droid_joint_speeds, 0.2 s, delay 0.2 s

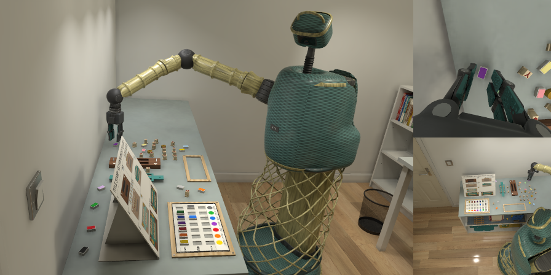R joints 114 52 40 75 -65 -65 -36, 834 -561 56, 0 0 -100, -73 68 0, 34. Torso joints 611. Base. Camera 1332 1163 799, -50 -78 -37, -86 50 9

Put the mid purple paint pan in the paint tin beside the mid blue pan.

[-0.05, -0.02, -0.01, -0.03, 0.02, 0.05, 0.02, 0.76, 0.000, 0.000, 0.000, 0.00]
